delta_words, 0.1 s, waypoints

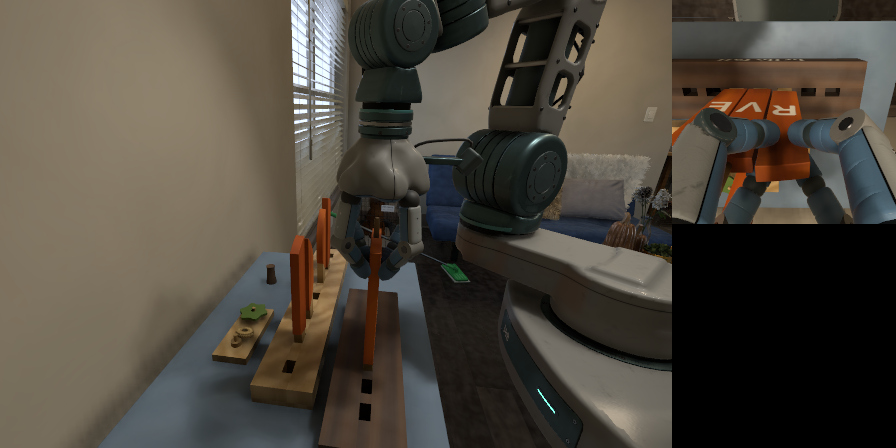R 54 189 380, 0 100 1, -80 1 -60, 18, tips 0 -18 156, 18 0 157, 0 19 156, -19 0 156. Base. Camera 405, 1 34 94, 100 -1 0

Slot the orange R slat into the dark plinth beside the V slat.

R down 5 tipnear 1 close 15t500521489i465498475m499466476r534498476 B500500500
